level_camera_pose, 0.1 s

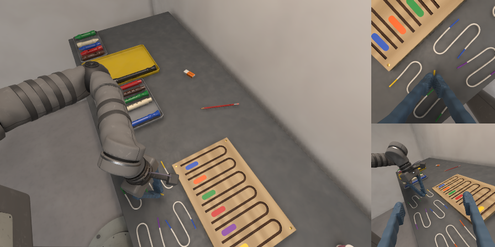R 3 461 -114, -8 27 96, 99 14 4, 124. L -104 610 149, 15 99 -5, -41 1 -91, 0. Camera 667, -2 83 55, 100 2 0
R501615221492527596599514504124 L474652287515599495459501409000

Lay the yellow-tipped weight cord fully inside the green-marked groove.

L482650284520598500503499400001
